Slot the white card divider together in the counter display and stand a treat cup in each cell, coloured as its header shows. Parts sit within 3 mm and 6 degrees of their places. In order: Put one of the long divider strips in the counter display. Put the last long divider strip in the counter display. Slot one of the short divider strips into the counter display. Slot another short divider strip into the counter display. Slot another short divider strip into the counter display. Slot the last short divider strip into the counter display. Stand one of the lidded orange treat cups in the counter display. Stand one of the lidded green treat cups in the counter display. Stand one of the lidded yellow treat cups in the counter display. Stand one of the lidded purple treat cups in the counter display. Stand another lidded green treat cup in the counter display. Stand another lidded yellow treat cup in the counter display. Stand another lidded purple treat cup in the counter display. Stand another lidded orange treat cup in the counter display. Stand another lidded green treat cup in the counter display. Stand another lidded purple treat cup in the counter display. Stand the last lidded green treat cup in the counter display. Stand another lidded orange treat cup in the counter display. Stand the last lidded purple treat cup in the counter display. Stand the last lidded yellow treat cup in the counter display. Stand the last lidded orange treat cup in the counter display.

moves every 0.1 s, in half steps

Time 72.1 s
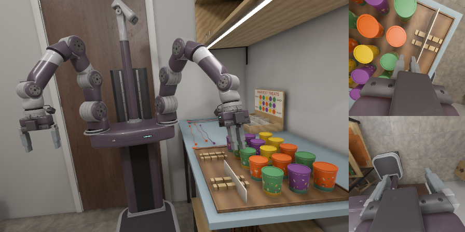C512 R364560420500600501401500484094e387457466 L548567394504596473401500485018e513471455

L447530413498524500500
L456526428498514502500
L469518448
L484510474498502500500
L495502493
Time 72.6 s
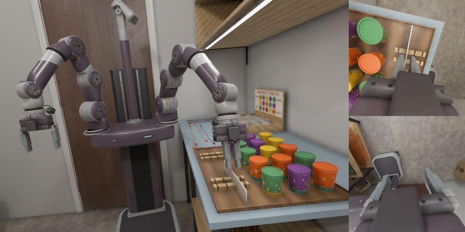C512 R364560420500600501401500484094e387457467 L538574378500596473400499497018e512479444

hold
L500498500
L500506500
L502522502498502500500
L503536504
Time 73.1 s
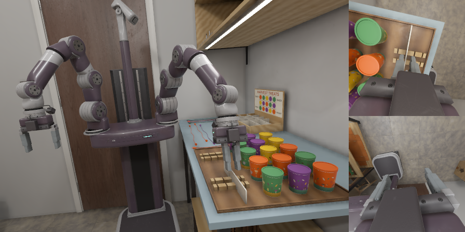C512 R364560420500600501401501484094e387457466 L538576377500596472400499498018e513480443

L503538504
L500532502
L500518502
L498508502500500498482
L498500502
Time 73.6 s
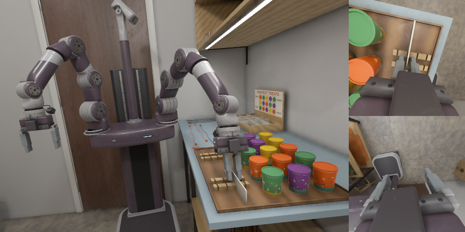C512 R364560420500600501401501484094e387457467 L539583378500596472400499498018e514483441

hold
hold
hold
hold
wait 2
L500462502
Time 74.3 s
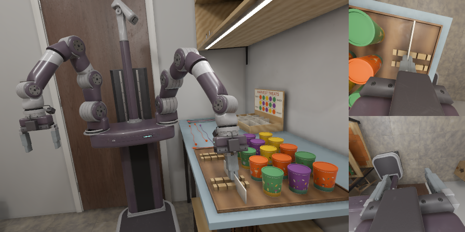C512 R364560420500600501401501484094e387457466 L538583378500596472400500498002e514483441

L500426502
L501408506500498500500
L507416515500496500500
L522438537500488502500
L540462560500480502500
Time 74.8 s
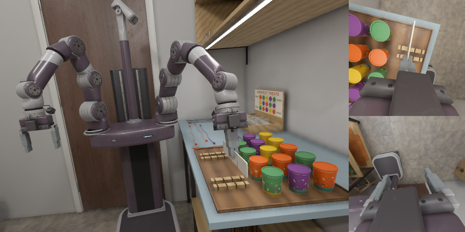C512 R364560420500600501401501484094e387457466 L540564381501596472400499493002e511473450

L554482580500472500500
L560494593502468500500
L563498599502466500500
L565500601502466500500
L563500601502466500500
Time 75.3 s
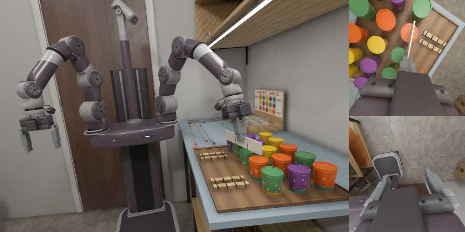C512 R364560420500600501401501484094e387457466 L556562405508596473406499466002e513467463

Re500502500 L563500601502466500500e515482540
L563498601502466498500
L563500601502466500500
L563500601502466500500
L563500601502464500500
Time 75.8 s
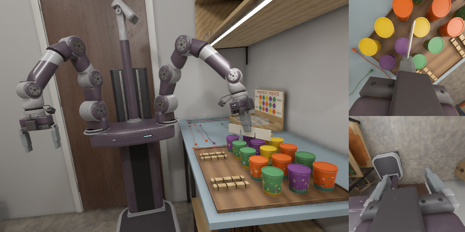C512 R364560420500600501401501484094e387457466 L573562431516596477421498439002e517464474

L563500601502464498500
L563500601502466498500
L562502603502466500500
L562504603502466500500
L563504601502466498500
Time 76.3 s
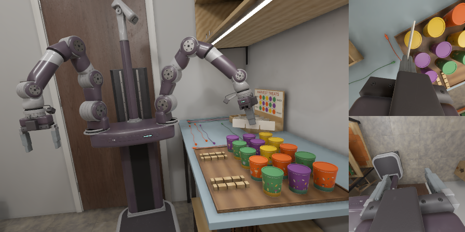C512 R364560420500600501401501484094e387457466 L589562457522596483444498417002e524465483

L561506601502464498500
L561508601502464500500
L561508601502466500500
L561508601502466498500
L561508601502466498500
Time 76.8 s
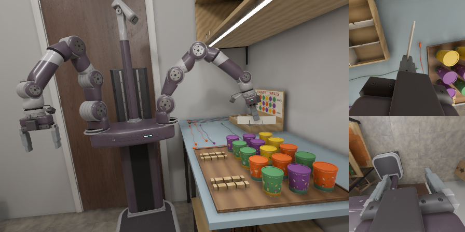C512 R364560420500600501401501484094e387457466 L606564483526596491472499404002e533470491

L559510600502466500500
L559510600502466500500
L559510600502466498500
L556510594502470498500
L543512576502482498500
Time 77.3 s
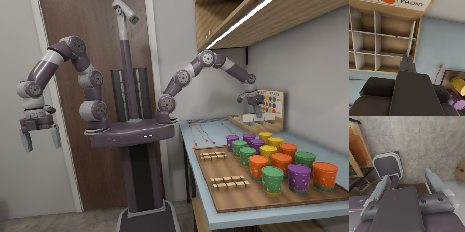C512 R364560421500600501401501484094e387457466 L621567509527596499501499400002e545481501

L529512550
L514506526
hold
hold
hold
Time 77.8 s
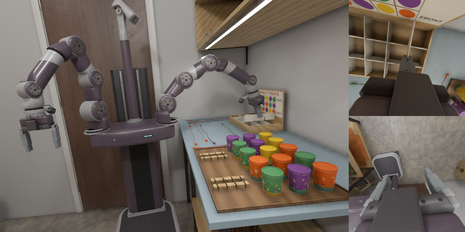C512 R364560421500600501401500484094e387457466 L625569516527596501504499400002e548485505

L506506501
L510512500
L506518501
L500524500
L498528500
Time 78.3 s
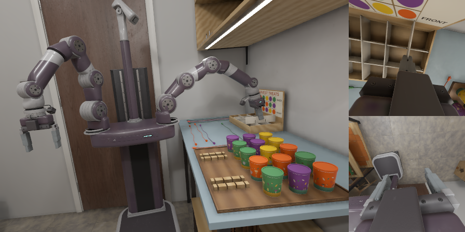C512 R364560421500600501401500484094e387457467 L627574516527596501504499400002e550488505

L498532498
L498532498
L498530498
L498522500
L498514500
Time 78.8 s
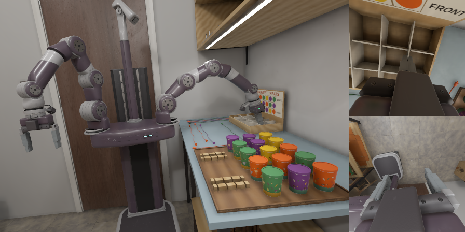C512 R364560421500600501401500484094e387457466 L627582516527596501504499400002e552491505

L498506500
hold
hold
L498506498500498502511
hold
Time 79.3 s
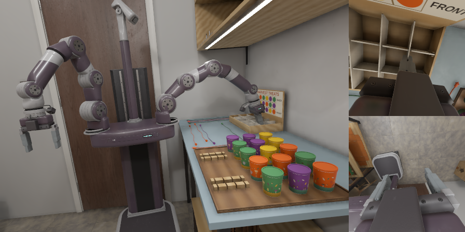C512 R364560421500600501401500484094e387457467 L627582516528596501505500400010e553492505

hold
hold
L498488500
L496458501
L495432495500500498500
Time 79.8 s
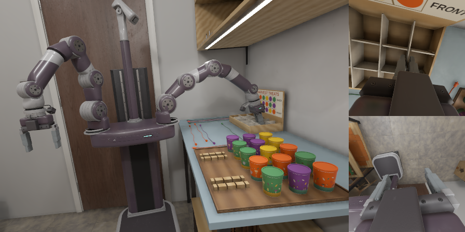C512 R364560421500600501401500484094e387457466 L627580516527596501505500400013e552491505

L488432474500502498500
L479450447500504498500
L473470421499504496500
L466486406499504494500
L463494399499504494500
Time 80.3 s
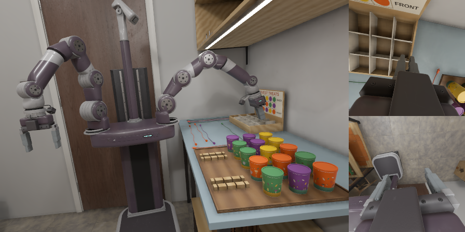C512 R364560421500600501401500484094e387457467 L621569501531595500502499400013e544479497

L461494399499504494540
L461494399499504494540
L461494399499506494538
L461494399499506494500
L463494399497504494500
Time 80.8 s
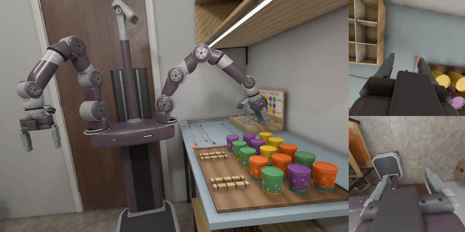C512 R364560420500600501401500484094e387457467 L611568474537593499498500400065e535473484

L461494399497504494500
L461494399499506494500
L461494399499506494500
L461494399499506494500
L463494399497504494500
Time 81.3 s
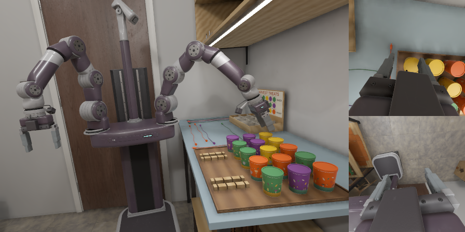C512 R364560420500600501401500484094e387457467 L602567450541591497494500400065e528472473

L461494399497504494500
L461494399499506494500
L461494401499506494500
L463494401499504494500
L463494401499504494500
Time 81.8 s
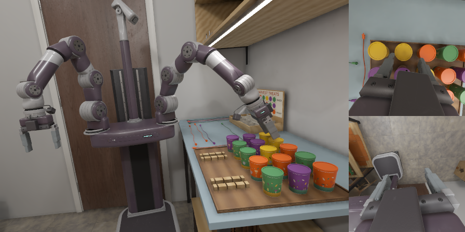C512 R364560420500600501401500484094e387457467 L592565420547588495490500400065e523474460

Re500502500 L461494401499506494500e485512448
L461494401497506494500
L462496403497506494500
L464498405499504494500
L469504422499502496500
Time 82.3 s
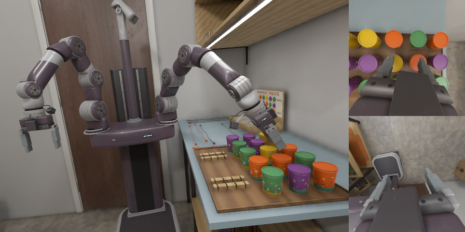C512 R364560420500600501401500484094e387457467 L582564393551585493486501401065e518480446

L476508443498502498500
L487506472
hold
L500498502
hold
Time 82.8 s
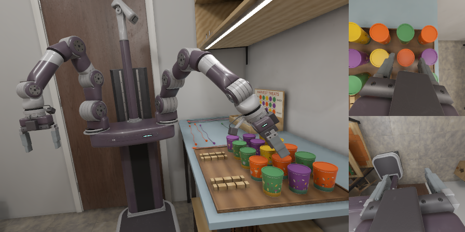C512 R364560420500600501401500484094e387457467 L579566385552585492485500401065e517483442

hold
hold
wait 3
L501516504
L501534506
L501538504
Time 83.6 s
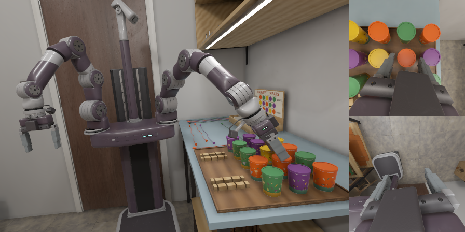C512 R364560420500600501401501484094e387457467 L579570386552585492485500401065e518485441

L498528502
L498518502
L498510502500500500487
hold
L498496500
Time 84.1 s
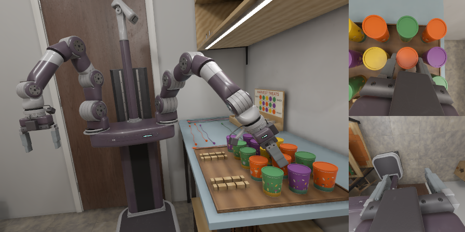C512 R364560420500600501401500484094e387457467 L579575386552585492485500401054e519488440

hold
hold
L500496502
hold
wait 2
L498462502
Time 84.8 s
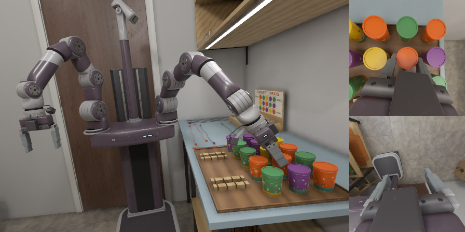C512 R364560420500600501401500484094e387457467 L579574386552585493485500401054e519487440

L498426502
L499410508
L503416516500498500500
L512438535500496500500
L520460558502492500500
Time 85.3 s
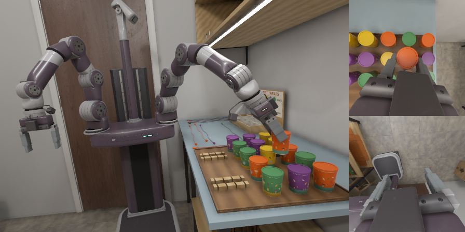C512 R364560420500600501401501484094e387457467 L580555391552585493487500401054e516478446

L526480585502490500500
L531494602500488500500
L534498610500486500500
L533498612500486500500
L533498612500486500500
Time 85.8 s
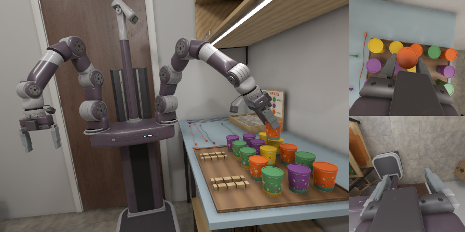C512 R364560420500600501401500484094e387457467 L589553418552585499498500400054e517470460

L533500612502486500500
L533500612502486500500
L535498612500484500500
L535498612500484500500
L533498612502486498500
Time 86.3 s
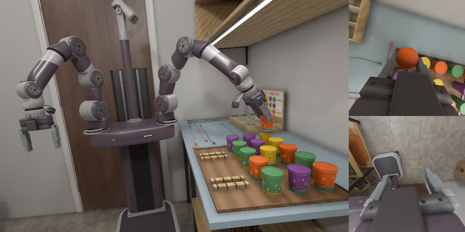C512 R364560420500600501401501484094e387457467 L598554448552585506511500401054e519466473

L533498612502486498500
L535498612502486500500
L535498614502486500500
L533498614502486500500
L533498612502486500500
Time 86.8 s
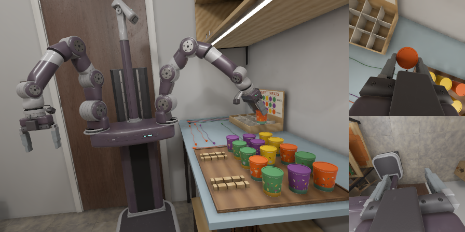C512 R364560420500600501401501484094e387457467 L607554477551585512523500403054e522465483

L535500612500486500500
L535500612500486498500
L533502612502484498500
L533502612502484500500
L533504612502486500500
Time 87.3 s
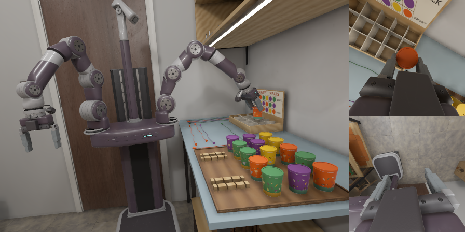C512 R364560421500600501401501484094e387457467 L615555504549585518535500406054e529468494

L535506612502486498500
L535506612502486498500
L533506612502486500500
L532506610502486500500
L533506612502486498500
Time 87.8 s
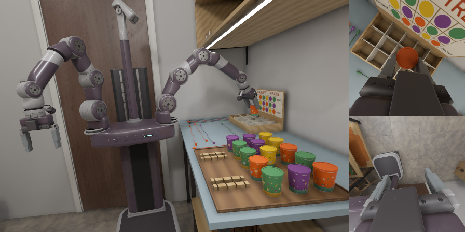C512 R364560421500600501401501484094e387457467 L625557536546585524547500412054e538475506

L533506612502486498500
L530506611500486500500
L532506608500486500500
L533508600502488498500
L530510586502492498500
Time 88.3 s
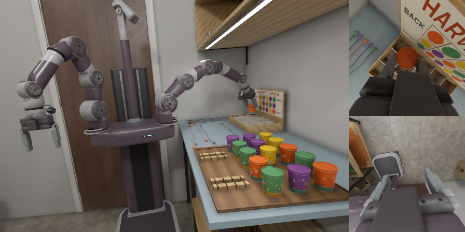C512 R364560421500600501401501484094e387457467 L633560564543586529557500418054e547489520

L526508561502496498500
L520508535502498498500
L511504514
hold
hold
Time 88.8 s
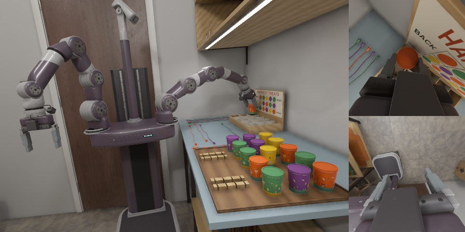C512 R364560421500600501401500484094e387457467 L637562571543585530558500419054e551498525

L500496498
hold
L500502498
L502522500502500500500
L506540499
L504546499
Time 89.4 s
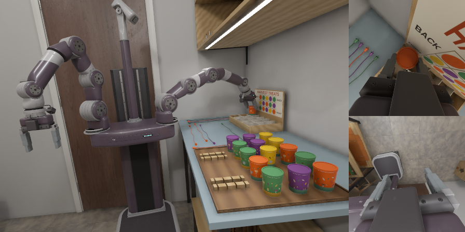C512 R364560421500600501401500484094e387457467 L638565571543585531558500419054e553501525

L502540502
L500528502
L500514500
L500508498
L500506498500500500506
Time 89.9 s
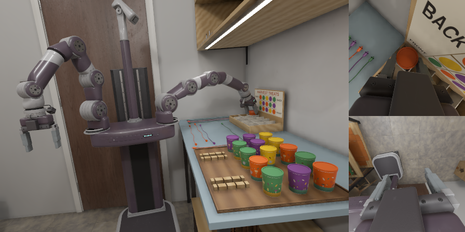C512 R364560421500600501401500484094e387457467 L639574572543585531558500419054e554505526

hold
hold
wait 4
L498498498
L497498496
hold
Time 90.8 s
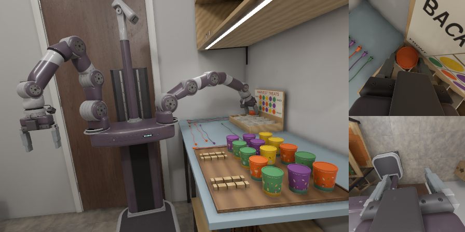C512 R364560421500600501401500484094e387457467 L639574572543585531558500419060e554506526

hold
hold
L496496501
L496494501500500500492
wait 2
L498494498
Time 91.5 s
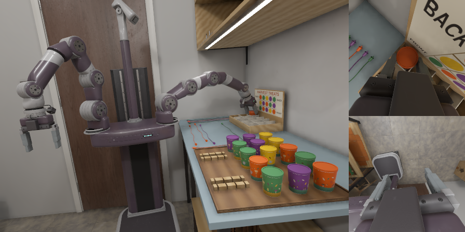C512 R364560421500600501401500484094e387457467 L638574572543585531558500419054e554505526

L498490498
L502490502
L505494503
L503502504
L502504502
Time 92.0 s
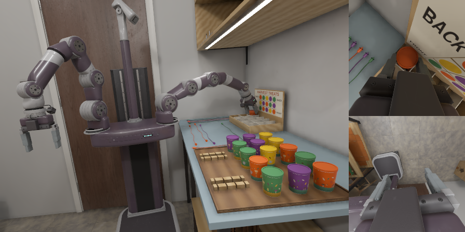C512 R364560421500600501401500484094e387457467 L639573572543585530558500419054e554506526

hold
L500502498502500498505
hold
L500500498500500500500
hold
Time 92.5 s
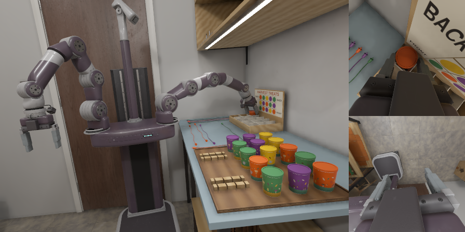C512 R364560421500600501401500484094e387457467 L639574573543585531558500419059e554507526

hold
hold
L498496498
L498496498500500500492
hold
L500496498
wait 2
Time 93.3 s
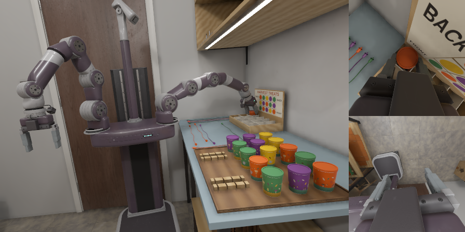C512 R364560421500600501401500484094e387457467 L639574572543585531558500419054e554507526

L498492498
L498490498
L500492500
L502496502
L502500502
